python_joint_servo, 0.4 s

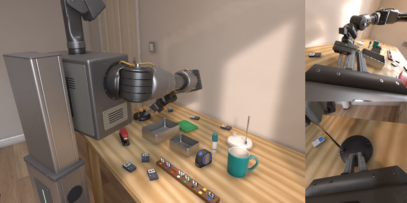R joints 81 6 -110 63 -28 32 58, 570 92 39, -17 73 -66, 97 22 0, 13. L joints 70 51 -113 102 25 28 67, 518 125 142, 22 -97 0, -97 -22 1, 8. Torso joints 693. Base. Camera -417 -678 566, 76 56 -34, 58 -81 -3
right.servo_j([1.406, 0.100, -1.916, 1.101, -0.486, 0.557, 1.015])
right.gripper.move(0.013)
left.servo_j([1.213, 0.892, -1.964, 1.782, 0.428, 0.488, 1.176])
left.gripper.move(0.008)
torso.move(0.693)
base.move(0.000, 0.000, 0.000)

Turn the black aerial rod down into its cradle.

right.servo_j([1.405, 0.096, -1.921, 1.094, -0.489, 0.559, 1.015])
left.servo_j([1.208, 0.892, -1.959, 1.780, 0.433, 0.483, 1.185])
left.gripper.move(0.005)
